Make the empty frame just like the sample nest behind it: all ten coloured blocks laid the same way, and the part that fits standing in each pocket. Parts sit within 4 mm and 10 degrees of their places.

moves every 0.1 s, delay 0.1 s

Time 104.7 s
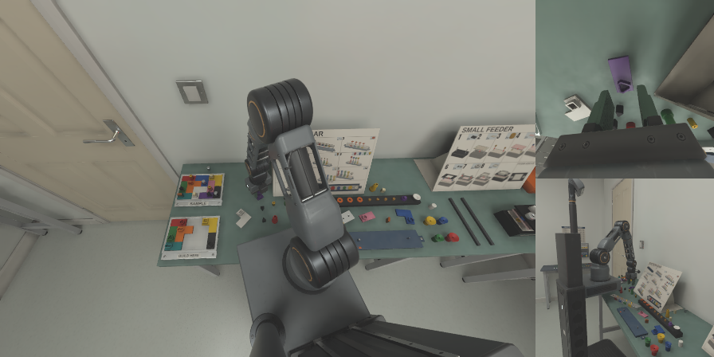C557 R491686354500600500583500556038e505557325

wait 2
R500503500
R500506500
R500510500
R500512500
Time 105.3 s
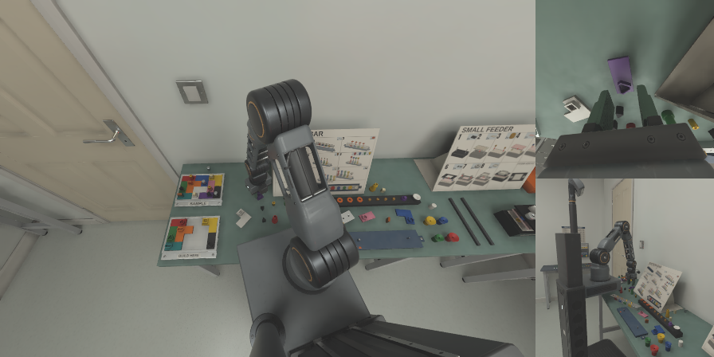C557 R491687353500600500583500556038e505558326

R501513500
R500512500
R500510500
R500506501
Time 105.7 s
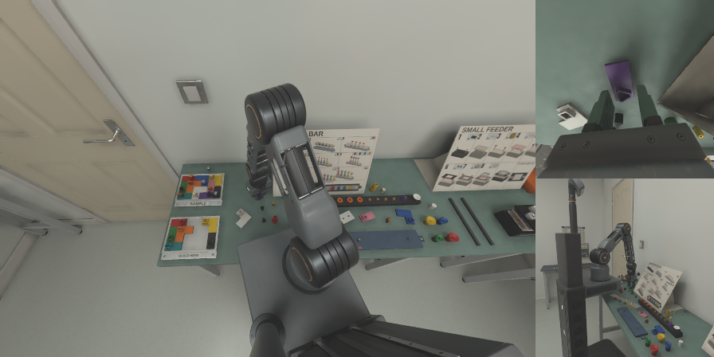C557 R491692353500600500583500556038e503562329

hold
R500500500
R500500500500500500462
hold
R500500500
